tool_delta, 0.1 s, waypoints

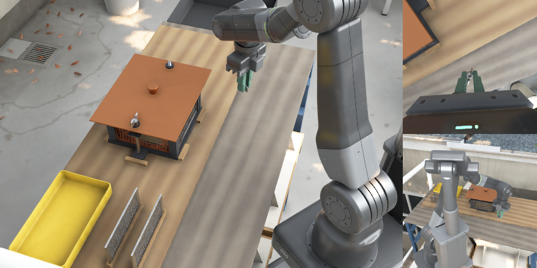R 110 947 1068, -1 100 0, 67 1 74, 14. Camera 1894, -1 73 68, 100 1 0

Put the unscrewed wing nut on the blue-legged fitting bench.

R488507558499500512487
